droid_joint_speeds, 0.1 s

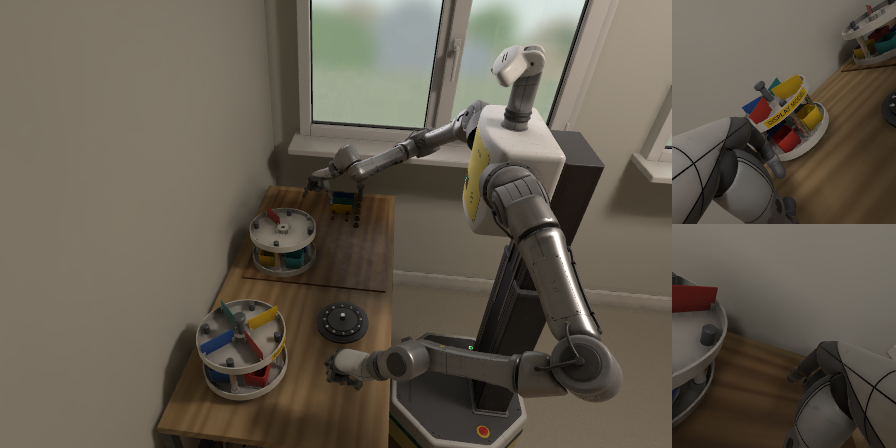R joints 22 51 -41 108 18 -69 76, 633 -340 143, 6 10 -99, 93 -36 2, 72, tips 9 -10 133, 16 111 135, 7 47 80, -11 44 71. L joints -26 73 -14 120 26 -19 36, 440 476 148, 20 -5 -98, -94 27 -21, 12, tips 16 -31 122, 18 -72 124, 7 -47 80, -11 -43 71. Torso joints 812. Base. Camera 394 1145 1129, 9 -80 -59, -99 -12 2

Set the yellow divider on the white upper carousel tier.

[-0.49, 0.45, 0.12, 0.07, 0.22, 0.84, -0.43, 0.30, 0.000, 0.000, 0.000, 0.000, 0.000, 0.000, 0.000, 0.000, 0.000, 0.000, 0.000, 0.000, 0.00, 0.00, 0.00, 0.00, 0.00, 0.00, 0.00, 0.89, 0.000, 0.000, 0.000, 0.000, 0.000, 0.000, 0.000, 0.000, 0.000, 0.000, 0.000, 0.000, 0.000, 0.000, 0.000, 0.00]
